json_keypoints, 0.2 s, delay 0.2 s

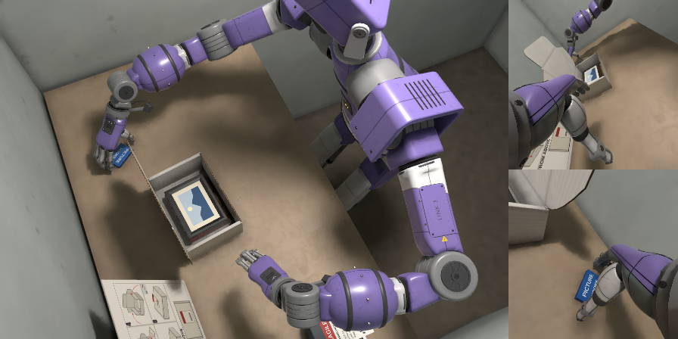R 638 -233 828, 1 1 -100, 82 58 1, 96, tips 15 -10 124, 21 103 125, 4 102 125, -12 102 122. L 409 312 954, 2 -5 -100, -28 96 -5, 96, tips 15 24 116, 21 -118 117, 4 -119 118, -13 -119 114. Base. Camera 548 551 2092, -18 -41 -90, -91 41 0
{"right": {"points": [636.9, -234.3, 947.9, 590.4, -266.8, 827.3, 685.2, -199.9, 828.6], "thumb": [14.7, -9.6, 123.7], "index": [20.9, 102.8, 124.8], "middle": [4.4, 102.2, 125.3], "ring": [-12.4, 102.1, 121.6]}, "left": {"points": [407.0, 317.5, 1073.4, 392.7, 367.2, 950.6, 425.1, 256.0, 956.6], "thumb": [15.2, 23.8, 115.6], "index": [20.7, -118.3, 116.6], "middle": [4.0, -118.9, 118.0], "ring": [-13.0, -119.2, 114.1]}, "base": [0.0, 0.0, 0.000]}

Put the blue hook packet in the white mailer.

{"right": {"points": [636.7, -234.0, 934.0, 590.9, -265.7, 813.4, 684.3, -200.8, 814.5], "thumb": [14.7, -7.4, 124.8], "index": [20.9, 101.5, 125.8], "middle": [4.4, 101.1, 125.7], "ring": [-12.4, 101.6, 121.5]}, "left": {"thumb": [15.2, 24.0, 115.5], "index": [20.6, -118.4, 116.2], "middle": [4.0, -119.5, 118.0], "ring": [-13.0, -119.6, 113.9]}, "base": [-0.1, 0.0, 0.000]}
